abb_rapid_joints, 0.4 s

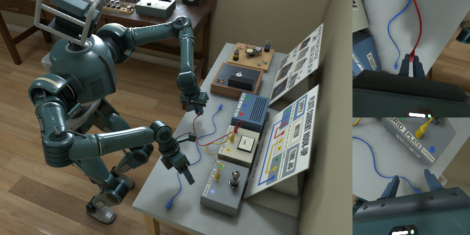R joints 107 45 -112 97 -99 63 1, 573 -223 86, 42 1 -91, 74 -58 34, 66. L joints 104 26 -109 97 -94 86 -20, 496 133 63, 19 25 -95, -98 5 -18, 11. Torso joints 291. Base. Camera 797 -803 964, -29 66 -69, 92 39 -2
T_ROB_R: MoveAbsJ [107.1,44.6,-111.9,96.6,-99.2,63.3,0.8], vmax, fine, tool0;
T_ROB_R: g_MoveTo 65.8;
T_ROB_L: MoveAbsJ [104.3,25.5,-109.2,97.4,-94.2,85.5,-20.5], vmax, fine, tool0;
T_ROB_L: g_MoveTo 10.8;
Set_torso [290.8];
Set_base [0.0,0.0,0.0];

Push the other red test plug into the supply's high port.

T_ROB_R: MoveAbsJ [107.1,44.6,-111.9,96.6,-99.3,63.3,0.9], vmax, fine, tool0;
T_ROB_L: MoveAbsJ [102.7,37.9,-101.4,97.1,-87.0,77.0,-21.6], vmax, fine, tool0;
T_ROB_L: g_MoveTo 0.0;
Set_base [0.1,0.0,0.0];
